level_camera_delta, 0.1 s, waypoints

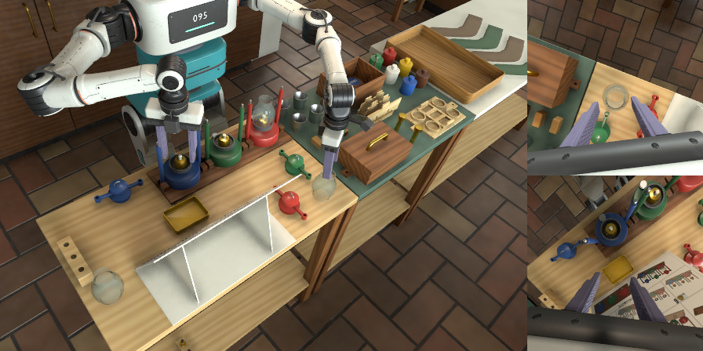R -140 832 762, 1 100 0, 100 -1 -10, 62. L 292 927 845, 11 99 -4, -35 0 -94, 66. Base. Camera 1059, 8 76 65, 100 -10 0

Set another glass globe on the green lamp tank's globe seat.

R499501500499502501500 L501502500499500500500 B500500500
